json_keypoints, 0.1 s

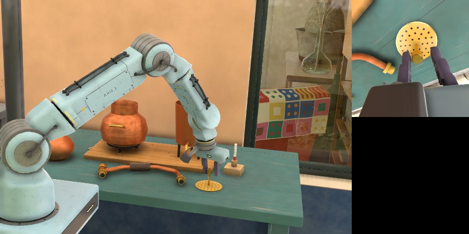R 465 470 58, 9 19 -98, 92 -39 0, 33. Camera 640 -1081 669, -18 95 -27, 98 20 5
{"arm": {"points": [455.1, 447.4, 175.6, 441.0, 480.7, 58.1, 489.8, 459.9, 58.3]}}

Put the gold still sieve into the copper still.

{"arm": {"points": [456.3, 447.4, 170.5, 442.4, 480.9, 53.1, 491.2, 460.1, 53.4]}}
